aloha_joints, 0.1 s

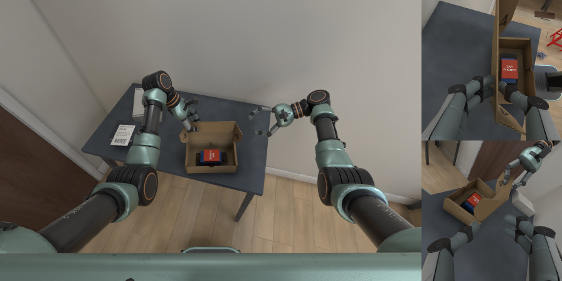R joints 38 15 53 72 -98 -47, 599 -177 956, 0 87 -50, 72 34 60, 42, tips 0 -30 145, 12 30 146, -12 29 146. L joints 38 -8 68 22 -103 11, 603 58 944, 0 -47 -88, -100 0 0, 3, tips 0 17 143, 12 -3 144, -12 -3 144. Torso joints 772. Base. Head 0 55. Camera 127 -1 1523, 57 0 -82, 0 -100 0
[0.669, -0.147, 1.186, 0.386, -1.797, 0.186, 0.02, 0.000, 0.017, 0.143, 0.012, -0.003, 0.144, -0.012, -0.003, 0.144, 0.660, 0.268, 0.922, 1.257, -1.719, -0.821, 0.34, 0.000, -0.030, 0.145, 0.012, 0.030, 0.146, -0.012, 0.029, 0.146, 0.772, 0.000, 0.000, 0.000, -0.001, 0.960]

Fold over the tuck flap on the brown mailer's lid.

[0.670, -0.148, 1.182, 0.386, -1.796, 0.186, 0.00, 0.000, 0.013, 0.143, 0.012, 0.001, 0.144, -0.012, 0.001, 0.144, 0.661, 0.268, 0.920, 1.256, -1.719, -0.823, 0.33, 0.000, -0.029, 0.145, 0.012, 0.030, 0.146, -0.012, 0.029, 0.146, 0.772, 0.000, 0.000, 0.000, 0.000, 0.960]
